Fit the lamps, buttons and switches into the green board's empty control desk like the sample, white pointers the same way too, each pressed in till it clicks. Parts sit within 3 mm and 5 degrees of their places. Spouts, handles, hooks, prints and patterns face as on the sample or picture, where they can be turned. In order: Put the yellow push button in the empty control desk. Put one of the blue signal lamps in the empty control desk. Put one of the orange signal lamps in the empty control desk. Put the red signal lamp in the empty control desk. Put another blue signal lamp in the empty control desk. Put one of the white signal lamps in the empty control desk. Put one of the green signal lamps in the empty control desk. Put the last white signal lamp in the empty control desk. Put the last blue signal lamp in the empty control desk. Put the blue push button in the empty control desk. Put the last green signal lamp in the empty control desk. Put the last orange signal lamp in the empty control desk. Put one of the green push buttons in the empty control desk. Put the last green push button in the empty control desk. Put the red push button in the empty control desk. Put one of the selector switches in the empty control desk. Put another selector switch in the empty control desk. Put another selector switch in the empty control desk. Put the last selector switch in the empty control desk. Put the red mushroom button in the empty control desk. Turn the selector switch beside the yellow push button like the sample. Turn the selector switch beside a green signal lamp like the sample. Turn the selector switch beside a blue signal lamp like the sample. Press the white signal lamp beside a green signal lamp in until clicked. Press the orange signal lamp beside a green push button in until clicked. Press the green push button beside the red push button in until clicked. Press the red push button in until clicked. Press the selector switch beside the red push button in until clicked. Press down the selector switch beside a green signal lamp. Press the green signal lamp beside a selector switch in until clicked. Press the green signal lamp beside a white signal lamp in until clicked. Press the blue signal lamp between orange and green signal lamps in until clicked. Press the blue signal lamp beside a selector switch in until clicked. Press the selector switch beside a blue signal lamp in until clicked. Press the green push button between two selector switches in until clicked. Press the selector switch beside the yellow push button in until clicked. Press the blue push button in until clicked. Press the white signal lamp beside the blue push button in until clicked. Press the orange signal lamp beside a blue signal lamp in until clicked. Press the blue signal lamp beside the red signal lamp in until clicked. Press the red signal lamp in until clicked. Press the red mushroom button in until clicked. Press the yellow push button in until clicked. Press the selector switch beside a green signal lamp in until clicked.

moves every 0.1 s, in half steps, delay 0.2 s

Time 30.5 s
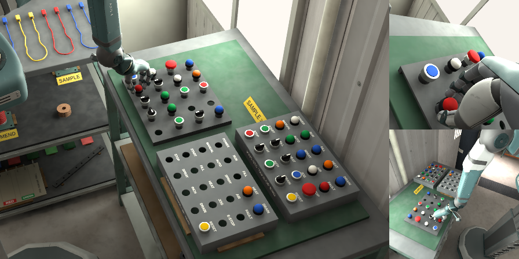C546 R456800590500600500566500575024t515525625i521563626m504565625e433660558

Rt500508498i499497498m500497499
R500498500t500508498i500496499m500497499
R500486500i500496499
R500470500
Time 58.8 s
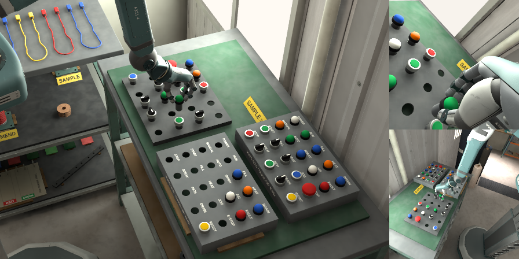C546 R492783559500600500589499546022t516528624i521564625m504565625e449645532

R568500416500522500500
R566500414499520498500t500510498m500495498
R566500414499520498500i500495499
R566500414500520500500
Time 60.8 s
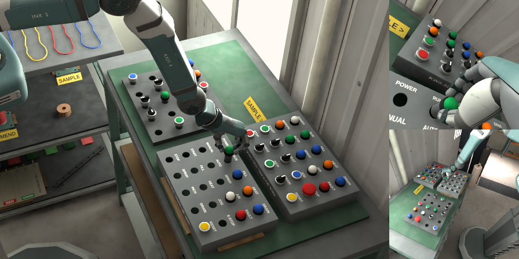C546 R528788514500600500599500511022t516527624i521564625m504564626e461657503

R498528501
R500518500
hold
hold
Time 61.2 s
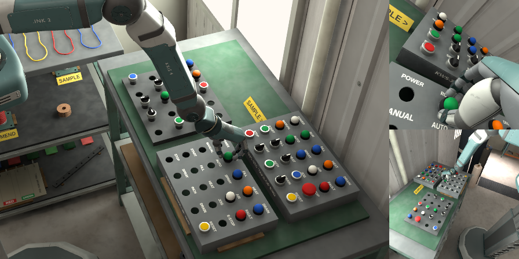C546 R527794514500600500599500511022t516527624i521564625m504564626e461663503

hold
R500498500t500504500i500499500m500498499
R500496500t499500500i500499500m500499500
R500496500t500498500i500502500m500502500
R500492500t500496500i500504500m500504500
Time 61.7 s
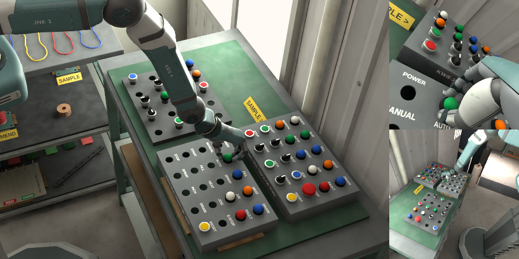C546 R527796514500600500599500511022t516527624i521564625m504564626e462664503

R500472500t500492499i500509500m500511499
R497452505t500494500
R488438526500496500500i500506500m500506500
R477438550500490500500
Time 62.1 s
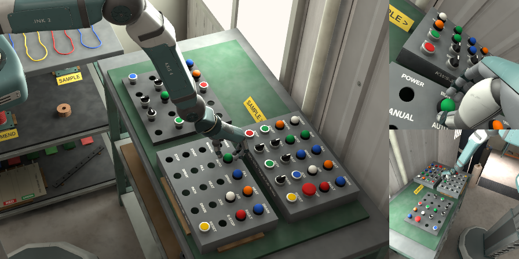C546 R528793514500600500599500511031t516523624i521568625m504569626e461661503

R467458576500484500500m500499500
R458486594500480500500t500501500
R455500602500480500500
R455502602500478500500
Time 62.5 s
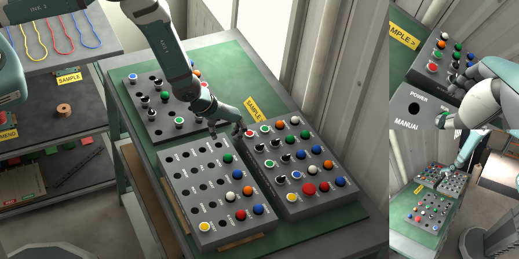C546 R523781524500600500598500517041t515519624i521574625m504575626e458649509

R455500602500478500500
R453500604501478502500
R453500604501480502500
R453500604501478502500
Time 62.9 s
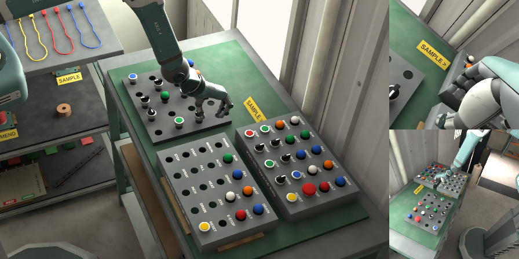C546 R514781545501600500594499533039t515520624i521574625m504574625e455648521

R453500604500478500500
R452500605500478500500
R453500604500480500500
R453500604500480500500
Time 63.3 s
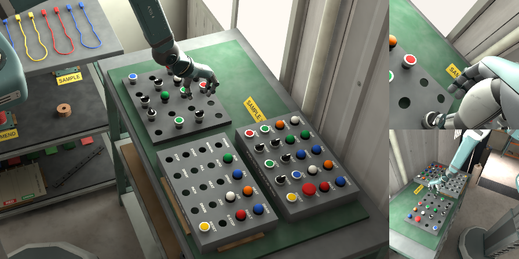C546 R504781566500600500588500547039t515520624i521574625m504574625e449648533

R452500602500480500500
R453502601500480500500
R460526590500484500500
R466552572502488499500
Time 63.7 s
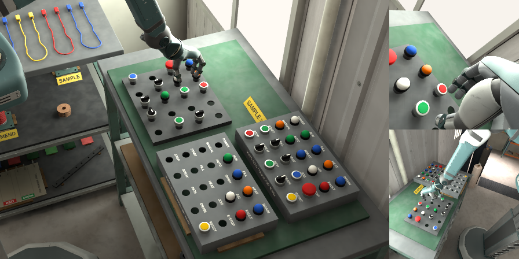C546 R496782585500600500581500559039t516520624i521574625m504574625e443650544

R479570543502492499500
R490574519
R497558505
R498534501
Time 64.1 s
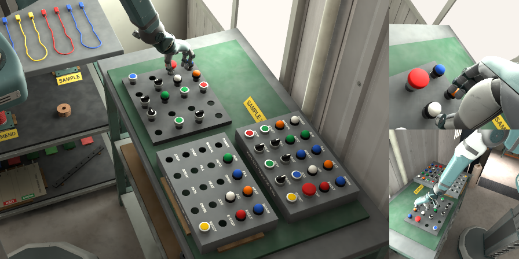C546 R488791603500600500573500568039t516520624i521574625m504574625e439661552

R500514500500500500500
hold
hold
hold
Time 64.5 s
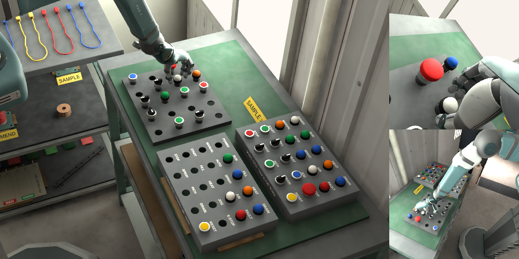C546 R488799604500600500573500569039t516520624i521574625m504574625e439669553

R499500498t500505500i500496500m500495500
hold
Ri500496500m500495500
R500500500t500504500i500496500m500495500
Rt499504500i500496500m500495500
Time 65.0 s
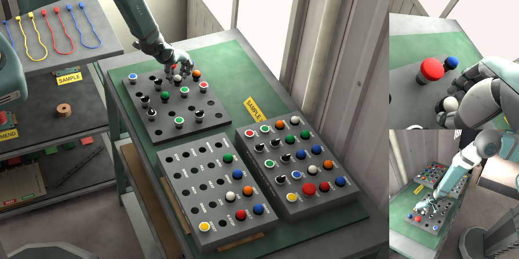C546 R488800603500600500573500569032t516524624i521571625m504570625e439669553

Rt499504500i500496500m500495500
Rt500504500i500496500m500495500
Rt500499500i500496500m501500500
Ri500496501m500501500
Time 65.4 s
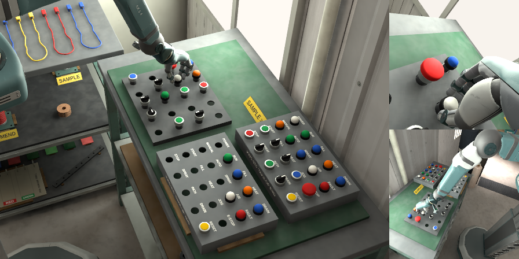C546 R488800603500600500573500569025t515527625i521567625m504566625e439669553

Rt500503499i500501500m500498499
Rt501509498i500499499m500496499
R500498500t501511498i500497498m500495499
R500488500t500509498
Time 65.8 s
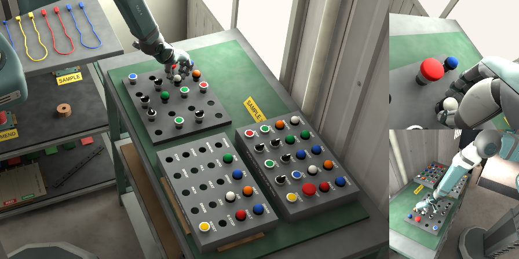C546 R488800603500600500573500569024t515526625i521565626m504565626e439669553

R500470497
R504444492500502500500
R509426480500504500500i499496499
R521430454500510500500t500509498
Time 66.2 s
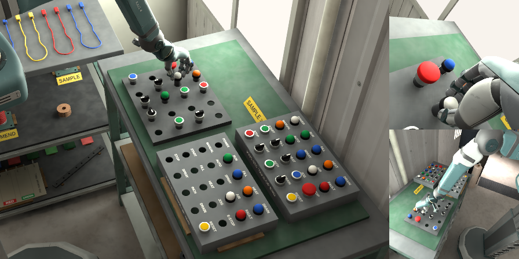C546 R488795603500600500573500568022t516528624i521564625m504565626e439666553

R533450426500514500500i499495499m501495498
R541474412500518500500t500510498i500494499
R545492403498520501500
R545500401498520501500t500511497
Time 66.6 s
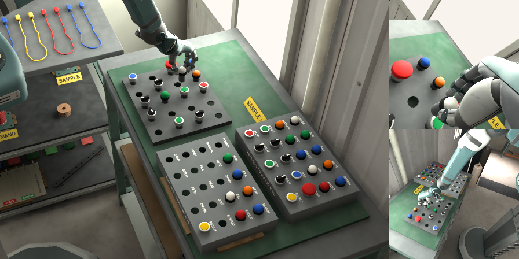C546 R493782592501600500578499562022t515528624i521564625m504565626e441652547

R545500401500520500500m500495498
R546500402500520500500
R545500401500520500500
R545500401500520500500
